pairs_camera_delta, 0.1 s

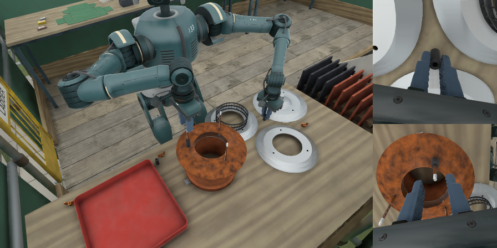R 0 2 732, 7 68 73, -54 -59 60, 32. L 388 -42 1059, 7 68 73, -55 -58 60, 15. Base. Camera 829, -7 -68 -73

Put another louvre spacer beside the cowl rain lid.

R: position x=+0 y=+0 z=+0 | L: position x=+3 y=+15 z=+18 rotation rx=-0.1 ry=+0.1 rz=-0.1 grip=-15
